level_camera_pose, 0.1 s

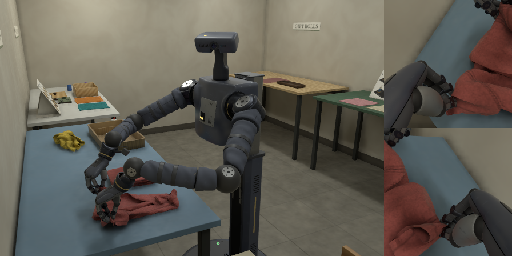R -392 655 1246, 0 100 0, -64 0 -77, 0, tips 14 34 125, 22 49 125, 2 50 127, -12 47 122, -28 49 110. L -302 654 1061, 0 100 -1, 100 0 -10, 0, tips 15 -37 125, 22 -53 126, 4 -52 127, -13 -47 122, -28 -49 109. Base. Camera 724, 0 30 96, 100 1 0
R402664561500600500436500423000t500500500i500500500m500500500r500500500l500500500 L425664515500600499600500490000t500500500i500500500m500500500r500500500l500500500 B500500500

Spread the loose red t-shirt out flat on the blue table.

R404657565500600500436500423000t506542477i496479489m503486492 L428657513500600500599500484000t506457476i497523489m502516492
